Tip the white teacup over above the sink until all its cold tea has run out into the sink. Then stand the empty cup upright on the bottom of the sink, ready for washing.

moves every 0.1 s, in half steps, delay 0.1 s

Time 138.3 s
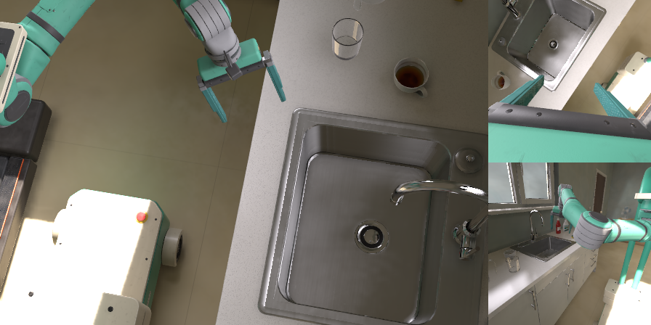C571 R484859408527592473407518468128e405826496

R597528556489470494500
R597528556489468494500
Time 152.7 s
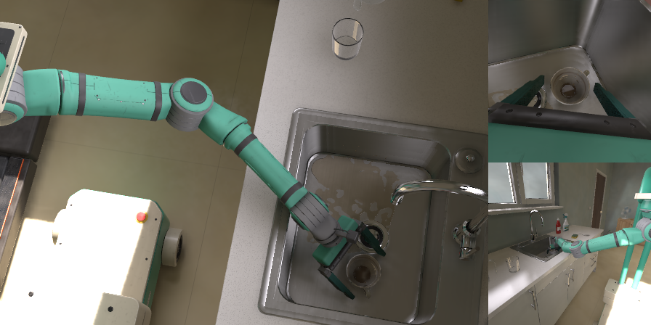C571 R546953327552576460439500421128e438882419

R498492502
R495482503
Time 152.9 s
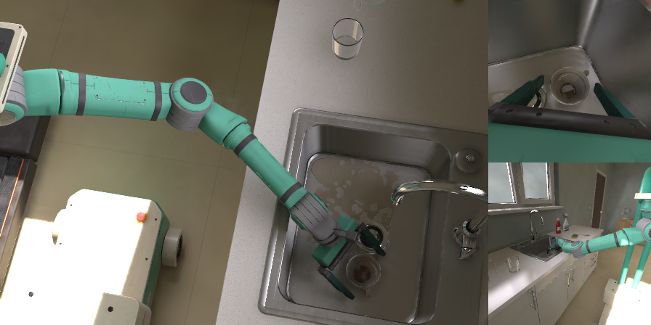C571 R546952328552576460439500421128e438882420

R487462509
R479440516
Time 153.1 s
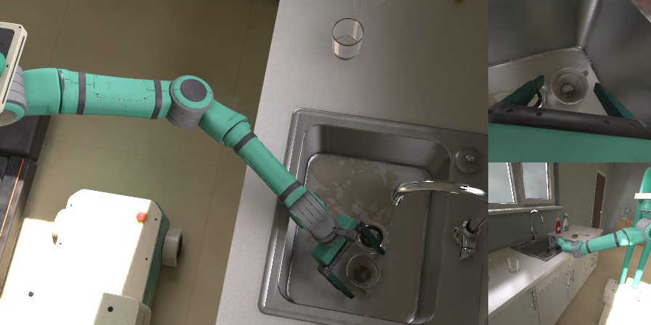C571 R545949328552576460439500421128e438881423

R472420524
R465412527
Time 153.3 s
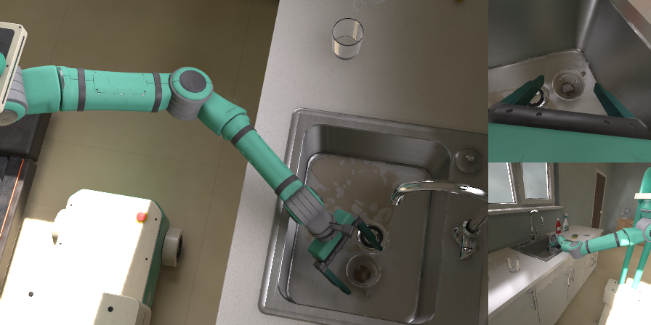C571 R542940331552575460439500421128e438879429

R460410533
R456410535
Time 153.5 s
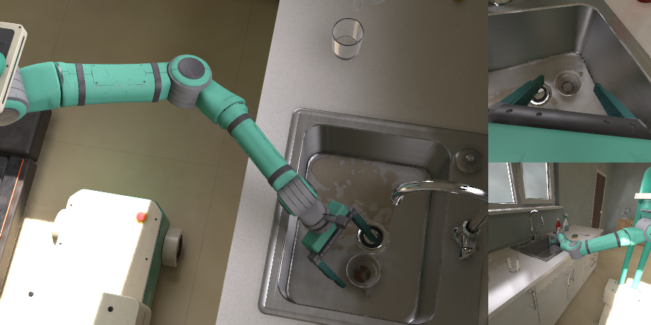C571 R537931334552575460439500421128e437876436

R452412536
R449416539
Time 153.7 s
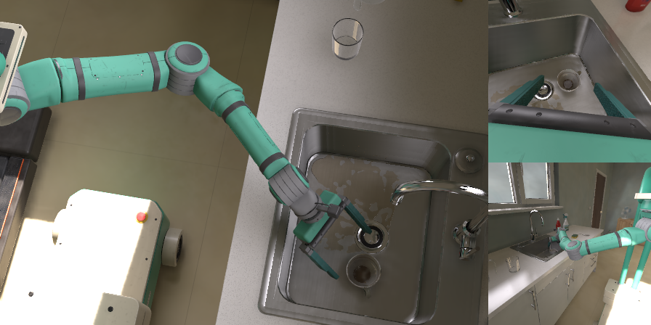C571 R532921338552575460439500421128e436873443

R449422539
R451430538
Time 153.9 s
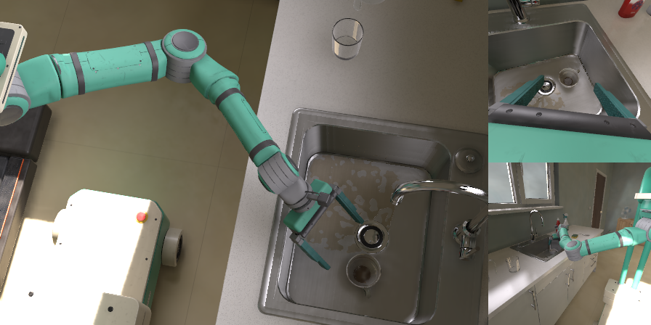C571 R527913342553575460439500421128e435870450

R459444531
R472462522
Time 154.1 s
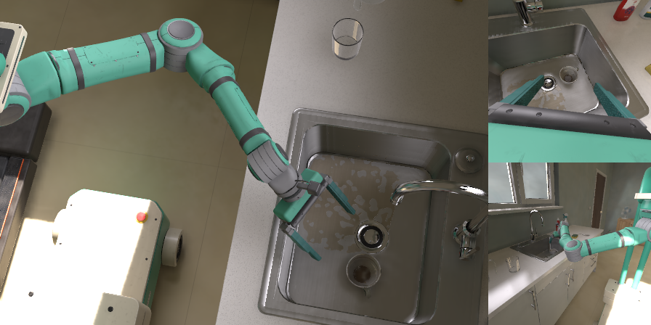C571 R522906346552575460439500421128e433868455

R484480511
hold
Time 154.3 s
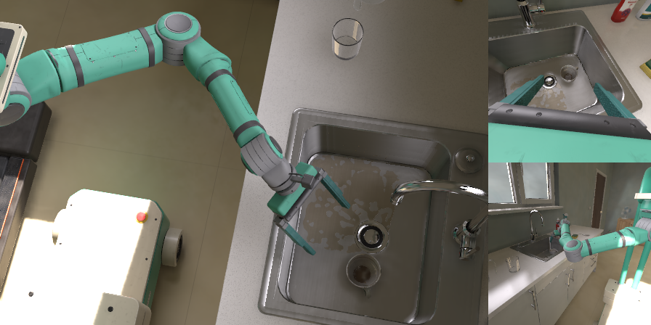C571 R520904347552575460439500421128e433867457

hold
hold
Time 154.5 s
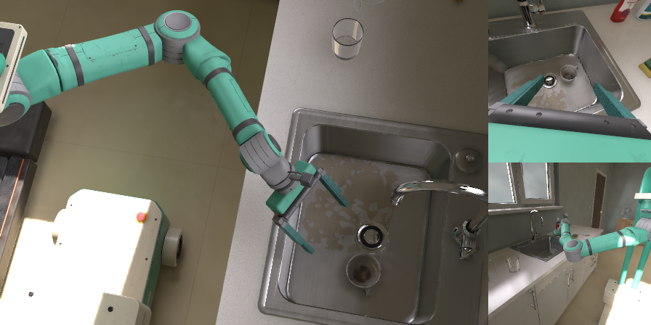C571 R520904347552576460439500421128e433867457

hold
hold
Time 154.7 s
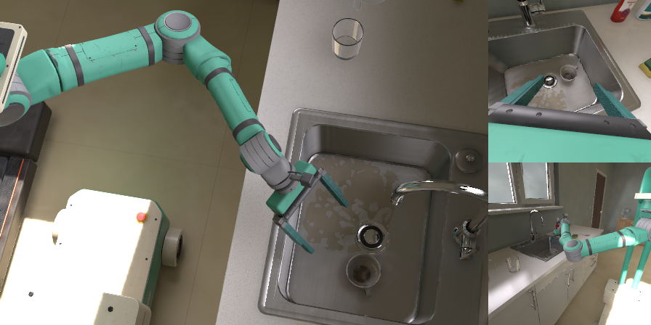C571 R520904347552576460439500421128e433867457

hold
hold
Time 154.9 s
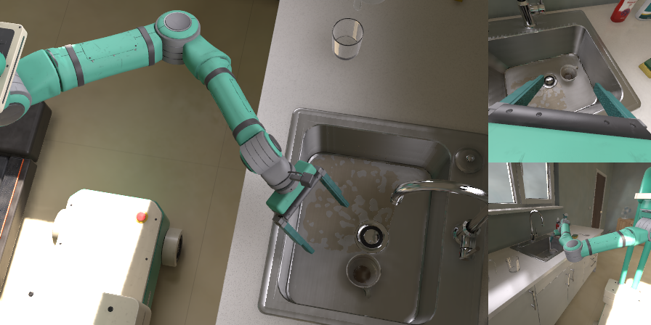C571 R520904347552576460439500421128e433867457

hold
hold
